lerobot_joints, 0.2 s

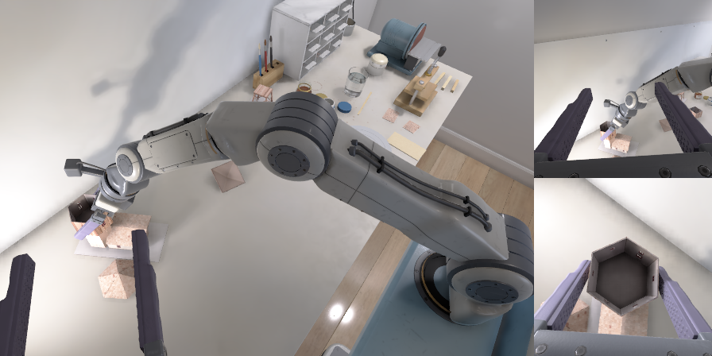R joints -19 62 67 31 18 138, 924 74 851, 48 33 -81, 56 -83 0, 80. L joints 46 -14 143 91 82 53, 615 185 1236, 80 -60 -7, -60 -80 4, 80. Torso joints 682. Camera 434 219 1530, 31 -54 -78, -80 -59 10
{"right_j1.pos": -18.7, "right_j2.pos": 62.2, "right_j3.pos": 66.8, "right_j4.pos": 30.8, "right_j5.pos": 18.4, "right_j6.pos": 137.8, "right_grip.pos": 100, "left_j1.pos": 46.0, "left_j2.pos": -14.3, "left_j3.pos": 143.2, "left_j4.pos": 91.4, "left_j5.pos": 81.9, "left_j6.pos": 53.3, "left_grip.pos": 100, "t1.pos": 681.7}

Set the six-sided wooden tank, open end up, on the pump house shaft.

{"right_j1.pos": -18.4, "right_j2.pos": 59.6, "right_j3.pos": 69.8, "right_j4.pos": 31.7, "right_j5.pos": 18.2, "right_j6.pos": 136.8, "right_grip.pos": 100, "left_j1.pos": 46.0, "left_j2.pos": -14.3, "left_j3.pos": 143.3, "left_j4.pos": 91.4, "left_j5.pos": 81.9, "left_j6.pos": 53.3, "left_grip.pos": 100, "t1.pos": 681.8}
